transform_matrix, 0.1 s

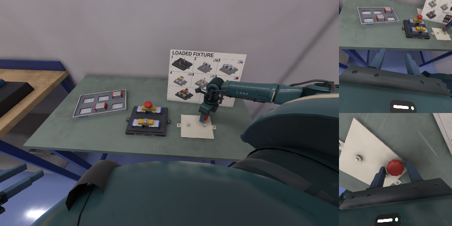R 397 -400 31, 0 1 -100, 41 -91 -1, 56. L 359 278 201, 61 -56 -56, -67 -74 0, 54. Base. Head -26 50. Camera 99 -34 570, 58 -28 -76, -44 -90 0
right matrix: 0.913 0.409 0.003 0.397 0.409 -0.913 0.008 -0.400 0.005 -0.006 -1.000 0.031; gripper: 0.056
left matrix: 0.413 -0.674 0.612 0.359 -0.374 -0.739 -0.561 0.278 0.830 0.003 -0.557 0.201; gripper: 0.054
base: 0.000 0.000 0.000
head: -0.457 0.869

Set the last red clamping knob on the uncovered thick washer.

right matrix: 0.913 0.409 0.005 0.398 0.409 -0.913 0.008 -0.399 0.008 -0.005 -1.000 0.028; gripper: 0.030
head: -0.456 0.869
